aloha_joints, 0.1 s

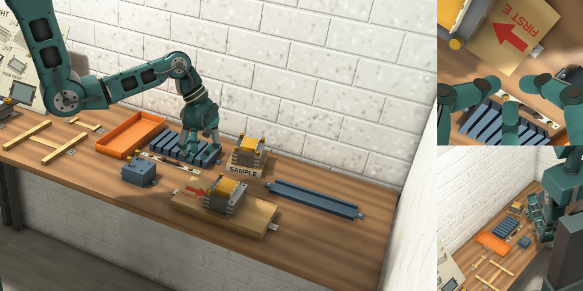R joints 13 5 102 -24 -76 -139, 441 -121 119, 1 3 -100, -59 81 2, 23, tips 0 -20 153, 17 10 153, -17 10 153. Torso joints 811. Base. Camera -199 -975 794, 55 66 -52, 80 -59 9
[0.221, 0.084, 1.783, -0.421, -1.330, -2.426, 0.16, 0.000, -0.020, 0.153, 0.017, 0.010, 0.153, -0.017, 0.010, 0.153, 0.811, 0.000, 0.000, 0.000]

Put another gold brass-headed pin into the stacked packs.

[0.037, -0.007, 1.900, -0.564, -1.491, -2.194, 0.16, 0.000, -0.021, 0.153, 0.017, 0.010, 0.153, -0.018, 0.010, 0.153, 0.811, 0.000, 0.000, 0.000]
